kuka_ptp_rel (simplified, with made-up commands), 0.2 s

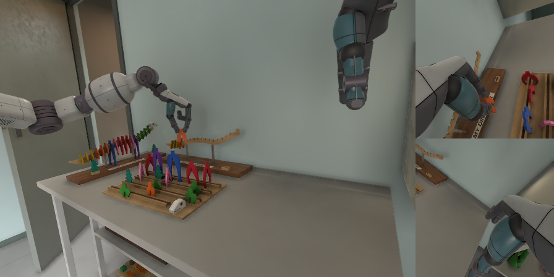R joints 44 139 -41 116 -32 21 155, 518 -620 326, 0 0 -100, 100 0 0, 119, tips 21 -14 152, 30 130 154, 6 130 155. L joints 102 28 -61 91 70 -72 5, 819 -32 217, 0 -1 -100, -62 78 -1, 3, tips 21 -40 153, 24 -71 155, 9 -56 78. Torso joints 387. Base. Camera 90 -601 338, 84 51 -18, 51 -86 -6

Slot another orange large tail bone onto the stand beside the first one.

R: PTP_REL {A1 0.08, A2 0.01, A3 0.00, A4 -0.03, A5 0.02, A6 0.08, A7 -0.02}
L: PTP_REL {A1 0.88, A2 0.27, A3 -0.15, A4 -1.81, A5 -3.75, A6 -0.10, A7 6.26}
L: GRIP(0.0)
